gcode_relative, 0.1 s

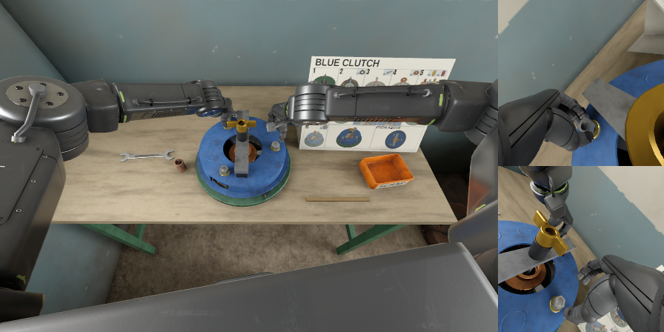R 512 -156 990, 0 0 -100, 99 12 0, 47, tips 13 10 105, 20 69 105, 5 69 105, -8 33 55, -18 33 50. L 626 -18 931, 1 0 -100, -95 32 -1, 15, tips 13 -24 105, 21 -53 106, 5 -51 105, -8 -36 47, -18 -35 43. Base. Camera 123 -12 1458, 52 -8 -85, -16 -99 0

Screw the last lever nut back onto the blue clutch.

T1 G91 G1 X0.0 Y0.0 Z0.0 A0.0 B0.0 C0.0 S46.9
T2 G91 G1 X0.3 Y0.0 Z1.4 A-0.3 B-0.1 C-2.9 S0.3
